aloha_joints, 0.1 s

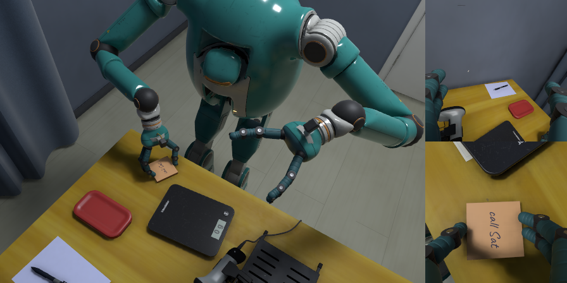R joints 41 42 -53 119 42 -71 98, 384 -50 20, 26 38 -89, 89 -45 6, 70, tips 0 -48 146, 12 37 147, -12 42 146. L joints 11 65 19 135 -112 42 -66, 471 265 395, 84 -51 -18, -49 -86 17, 126, tips 0 75 145, 12 -74 147, -12 -74 147. Torso joints 471. Camera 875 361 963, -56 -27 -78, -51 85 7
[0.198, 1.141, 0.337, 2.359, -1.962, 0.735, -1.149, 1.00, 0.000, 0.075, 0.145, 0.012, -0.074, 0.147, -0.012, -0.074, 0.147, 0.719, 0.730, -0.926, 2.079, 0.725, -1.238, 1.705, 0.55, 0.000, -0.048, 0.146, 0.012, 0.037, 0.147, -0.012, 0.042, 0.146, 0.471]

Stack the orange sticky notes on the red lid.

[0.198, 1.141, 0.337, 2.359, -1.962, 0.735, -1.148, 1.00, 0.000, 0.075, 0.145, 0.012, -0.074, 0.147, -0.012, -0.074, 0.147, 0.719, 0.730, -0.926, 2.078, 0.724, -1.238, 1.705, 0.42, 0.000, -0.040, 0.146, 0.012, 0.033, 0.147, -0.012, 0.034, 0.146, 0.471]
